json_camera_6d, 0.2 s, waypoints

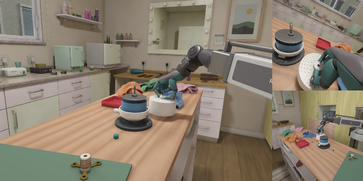R 116 39 799, -18 98 1, -81 -15 57, 7, tips 18 28 104, 18 67 105, 7 33 71, -8 28 65, -17 31 56. Base. Camera 284, 3 -98 -22
{"arm": {"position": [0.116, 0.039, 0.799], "rotation": [-0.560, -0.089, -0.824, -0.809, -0.154, 0.567], "gripper": 0.007, "thumb": [0.018, 0.028, 0.104], "index": [0.018, 0.067, 0.105], "middle": [0.007, 0.033, 0.071], "ring": [-0.008, 0.028, 0.065], "little": [-0.017, 0.031, 0.056]}, "base": [0.000, 0.000, 0.000]}

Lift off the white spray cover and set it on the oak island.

{"arm": {"position": [0.116, 0.041, 0.799], "rotation": [-0.562, -0.087, -0.823, -0.808, -0.153, 0.568], "gripper": 0.000, "thumb": [0.018, 0.038, 0.101], "index": [0.019, 0.059, 0.101], "middle": [0.007, 0.033, 0.071], "ring": [-0.008, 0.028, 0.064], "little": [-0.016, 0.031, 0.057]}, "base": [0.001, 0.000, 0.000]}
